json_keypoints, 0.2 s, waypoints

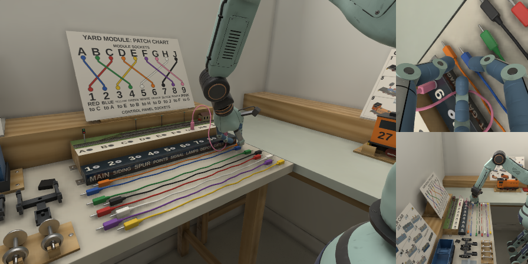R 489 -209 44, 15 -58 -80, -20 77 -60, 22, tips 0 -19 147, 16 9 146, -16 10 146. Base. Camera -39 349 326, 76 -56 -33, -58 -81 4
{"arm": {"points": [471.2, -138.6, 139.5, 493.0, -224.7, 56.3, 484.6, -192.7, 31.2], "thumb": [0.0, -19.1, 146.9], "index": [15.9, 9.0, 146.3], "middle": [-16.3, 9.7, 146.3]}, "base": [0.0, 0.0, 0.000]}

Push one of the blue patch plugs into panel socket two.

{"arm": {"points": [472.6, -145.2, 124.7, 494.8, -232.4, 42.6, 486.4, -200.5, 17.1], "thumb": [0.0, -19.0, 146.7], "index": [16.0, 9.0, 146.4], "middle": [-16.3, 9.2, 146.7]}}
